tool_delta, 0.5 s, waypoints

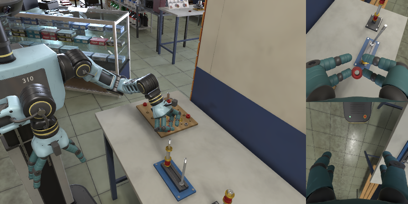R -252 510 407, 0 100 0, 74 0 67, 112, tips 19 -66 131, 19 66 131, -19 66 131, -19 -66 131. L 104 607 678, 50 79 -36, -58 0 -81, 18, tips 19 17 109, 19 -17 109, -19 -18 109, -19 18 109. Base. Camera 802, 2 57 82, 100 -3 0

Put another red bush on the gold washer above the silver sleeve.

R500500500500500500500 L530535518513501485499t500500500i500500500m500505497r500494496 B500500500
